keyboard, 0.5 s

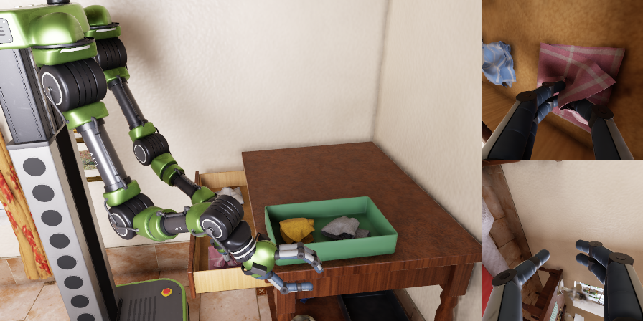R 121 578 603, 94 32 -13, 33 -94 8, 40, tips 0 -29 146, 12 28 146, -12 28 147. L -99 884 1057, 5 86 51, 13 50 -86, 0, tips 0 5 145, 12 -4 147, -12 -3 147. Base. Camera 1542, -2 43 90, 100 5 0

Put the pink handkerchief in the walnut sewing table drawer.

R> x1 L> d1 f2 k1 thumb 0 3 2 index 0 -3 2 middle 0 -3 2
